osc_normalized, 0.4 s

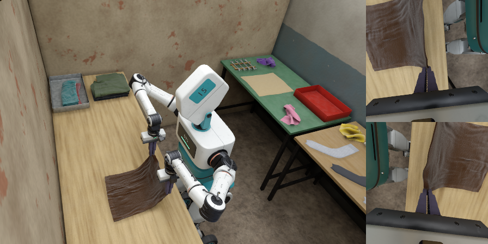R 287 -125 924, 2 -1 -100, 100 -5 2, 4. L 301 147 924, 2 0 -100, -100 5 -2, 4. Base. Camera 717 876 2134, -39 -64 -66, -89 43 11

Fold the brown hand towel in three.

[0.105, 0.018, -0.006, 0.001, 0.015, 0.003, 0.91, 0.106, 0.023, -0.005, 0.001, 0.017, 0.000, 0.90, 0.000, 0.000, 0.000]
